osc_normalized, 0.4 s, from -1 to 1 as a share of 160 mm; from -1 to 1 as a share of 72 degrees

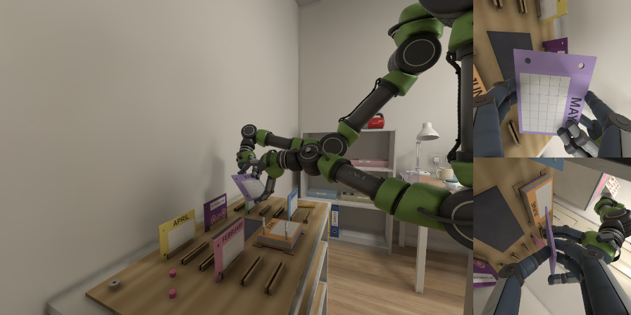R 577 -8 188, -58 66 -47, -68 -8 73, 0, tips 0 -8 145, 12 8 146, -12 7 147. L 559 61 173, 73 -4 -68, 66 -19 73, 100, tips 0 58 146, 12 -59 148, -12 -59 147. Base. Camera 242 731 357, 48 -87 -11, -88 -48 -3

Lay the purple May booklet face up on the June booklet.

[0.056, -0.059, 0.043, -0.012, -0.041, 0.000, 0.92, 0.000, -0.095, 0.029, 0.000, 0.087, 0.028, 0.000, 0.094, 0.029, -0.006, 0.000, 0.003, 0.000, 0.000, 0.000, -0.34, 0.000, 0.000, 0.000, 0.000, 0.000, 0.000, 0.000, 0.000, 0.000, 0.000, 0.000, 0.000]
